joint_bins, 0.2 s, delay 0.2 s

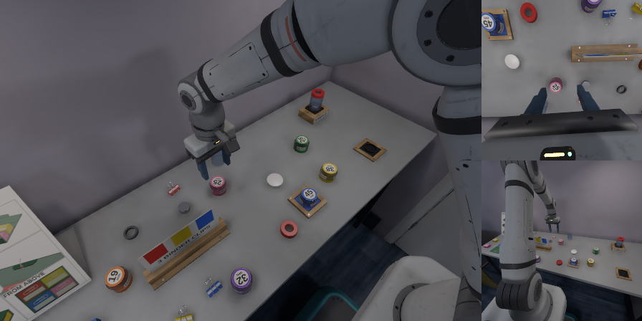R joints -9 30 97 0 53 10, 601 89 190, 0 -1 -100, 0 100 -1, 60. Torso joints 530. Camera 256 294 666, 50 -42 -75, -67 -74 -3

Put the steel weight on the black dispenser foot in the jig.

120 148 108 128 128 136 140 128
